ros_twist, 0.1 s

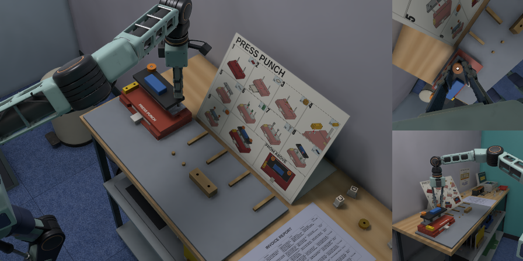R 648 70 140, 0 0 -100, -50 -87 0, 27. Base. Camera 210 -821 1117, 31 56 -76, 87 -49 0

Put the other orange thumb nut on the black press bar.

twist: {linear: {x: 0.000, y: 0.000, z: 0.000}, angular: {x: 0.01, y: -0.02, z: -2.21}}
gripper: {position: 0.024}
cmd_vel: {linear: {x: 0.000, y: 0.000}, angular: {z: 0.00}}
